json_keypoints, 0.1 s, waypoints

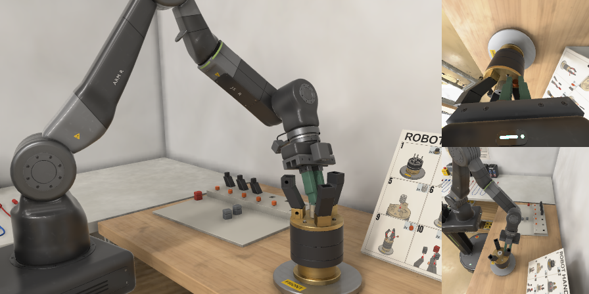R 447 -381 154, -23 -38 -90, 97 -18 -17, 13. Base. Camera -394 -896 466, 72 67 -19, 67 -74 -4
{"arm": {"points": [473.7, -335.4, 261.3, 430.7, -378.0, 156.4, 462.4, -383.8, 150.9]}, "base": [0.0, 0.0, 0.000]}

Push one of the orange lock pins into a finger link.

{"arm": {"points": [473.3, -336.5, 261.0, 425.1, -378.9, 157.4, 466.5, -386.2, 150.0]}, "base": [-0.2, -0.3, -0.001]}
